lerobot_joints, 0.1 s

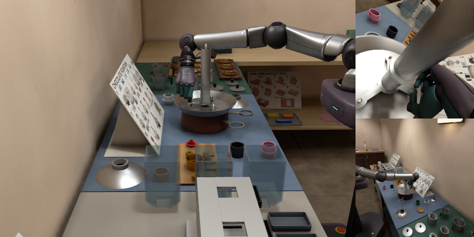R joints 55 88 79 45 -44 87 -98, 602 -238 106, 1 -1 -100, 10 99 -1, 4, tips 18 32 107, 18 59 108, 7 43 68, -10 41 61, -22 40 55. Torso joints 687. Base. Camera 658 1208 642, 0 -92 -39, -100 1 -1
{"j1.pos": 55.0, "j2.pos": 87.9, "j3.pos": 78.9, "j4.pos": 45.4, "j5.pos": -44.4, "j6.pos": 87.1, "j7.pos": -97.7, "grip.pos": 5, "thumb_x.pos": 17.9, "thumb_y.pos": 31.9, "thumb_z.pos": 106.8, "index_x.pos": 18.2, "index_y.pos": 59.3, "index_z.pos": 107.8, "middle_x.pos": 6.8, "middle_y.pos": 43.5, "middle_z.pos": 68.3, "ring_x.pos": -9.7, "ring_y.pos": 40.7, "ring_z.pos": 60.6, "little_x.pos": -21.6, "little_y.pos": 40.3, "little_z.pos": 54.9, "t1.pos": 687.2, "forward.pos": 0.0, "left.pos": 0.0, "turn_left.pos": 0.0}

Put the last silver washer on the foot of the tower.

{"j1.pos": 55.0, "j2.pos": 88.2, "j3.pos": 78.7, "j4.pos": 45.4, "j5.pos": -44.5, "j6.pos": 86.8, "j7.pos": -97.8, "grip.pos": 2, "thumb_x.pos": 17.4, "thumb_y.pos": 33.4, "thumb_z.pos": 105.4, "index_x.pos": 18.6, "index_y.pos": 55.8, "index_z.pos": 106.2, "middle_x.pos": 6.8, "middle_y.pos": 43.5, "middle_z.pos": 68.8, "ring_x.pos": -9.7, "ring_y.pos": 40.8, "ring_z.pos": 60.3, "little_x.pos": -21.4, "little_y.pos": 40.3, "little_z.pos": 54.9, "t1.pos": 687.2, "forward.pos": -0.1, "left.pos": -0.2, "turn_left.pos": 0.0}
